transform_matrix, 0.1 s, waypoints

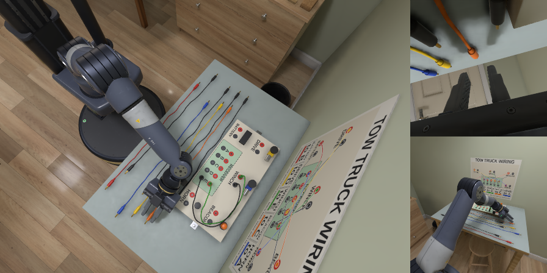R 617 -280 45, 1 -83 -56, 100 2 0, 28. Base. Camera 708 -175 831, -13 29 -95, 80 59 7
matrix: -0.011 1.000 0.012 0.617 0.558 0.016 -0.829 -0.280 -0.830 -0.003 -0.558 0.045; gripper: 0.028
base: 0.000 0.000 0.000

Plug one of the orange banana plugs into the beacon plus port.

matrix: -0.011 1.000 0.012 0.617 0.560 0.016 -0.828 -0.280 -0.829 -0.002 -0.560 0.039; gripper: 0.013
base: 0.000 0.000 0.001
